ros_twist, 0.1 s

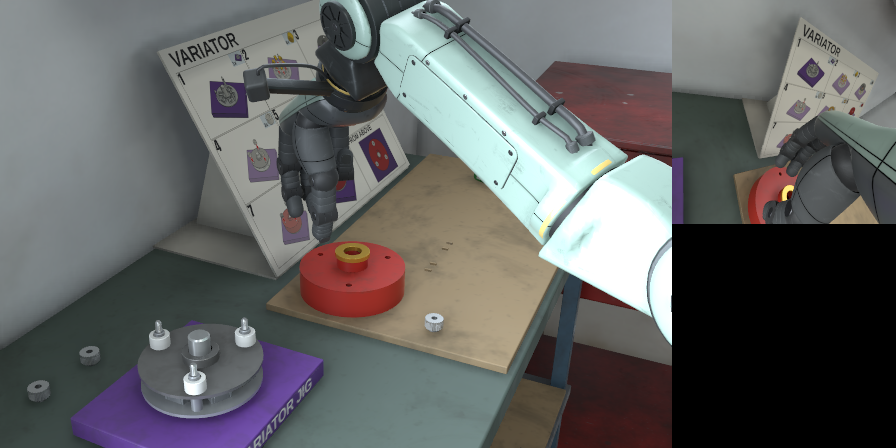R 623 -198 930, -1 1 -100, 72 -69 -1, 44, tips 20 25 148, 30 88 150, 8 87 150, -13 48 80. Camera 238 451 1278, 44 -79 -43, -88 -48 0

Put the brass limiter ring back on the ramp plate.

twist: {linear: {x: -0.051, y: -0.155, z: -0.077}, angular: {x: -0.02, y: -0.01, z: 0.59}}
gripper: {position: 0.044}
thumb: {thumb_x: 0.000, thumb_y: 0.000, thumb_z: 0.000}
index: {index_x: 0.000, index_y: 0.000, index_z: 0.000}
middle: {middle_x: 0.000, middle_y: 0.000, middle_z: 0.000}
ring: {ring_x: 0.000, ring_y: 0.000, ring_z: 0.000}
